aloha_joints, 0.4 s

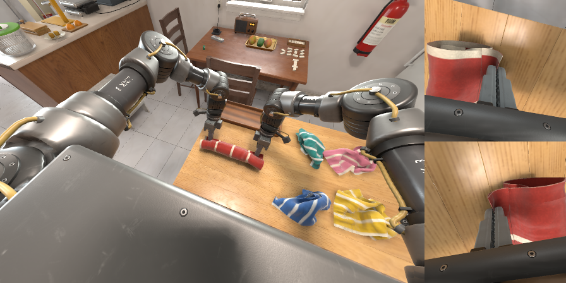R joints 89 -3 -128 68 -58 30 73, 504 -60 874, -30 0 -95, -95 -1 30, 2. L joints 90 14 -127 78 -62 23 64, 503 190 875, -30 0 -95, 95 0 -30, 2. Torso joints 814. Base. Camera 115 26 1496, 50 20 -84, 37 -93 0
[1.571, 0.248, -2.208, 1.366, -1.079, 0.399, 1.123, 0.02, 1.561, -0.055, -2.242, 1.185, -1.018, 0.524, 1.283, 0.02, 0.814, 0.000, 0.000, 0.000]

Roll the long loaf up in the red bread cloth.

[1.563, 0.244, -2.212, 1.351, -1.076, 0.400, 1.115, 0.00, 1.550, -0.067, -2.253, 1.158, -1.020, 0.540, 1.270, 0.00, 0.814, 0.000, 0.000, 0.000]
